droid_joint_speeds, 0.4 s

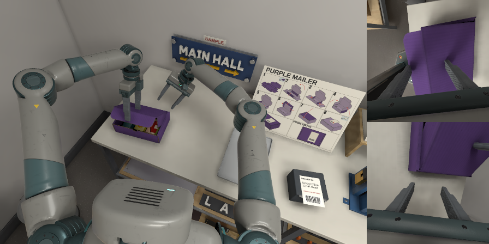R joints 91 9 -92 51 118 -72 51, 759 64 80, -6 51 -86, 24 84 48, 70. L joints 114 26 -116 80 124 -95 -56, 621 195 152, -30 7 -95, 93 -21 -30, 89. Torso joints 645. Base. Camera -9 -68 924, 61 4 -79, 7 -100 1

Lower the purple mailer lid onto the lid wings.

[-0.11, -0.47, 0.06, -0.63, -0.06, -0.04, -0.18, 0.45, 0.00, 0.00, 0.00, 0.00, 0.00, 0.00, 0.00, 0.30, 0.001, 0.000, 0.000, 0.000]
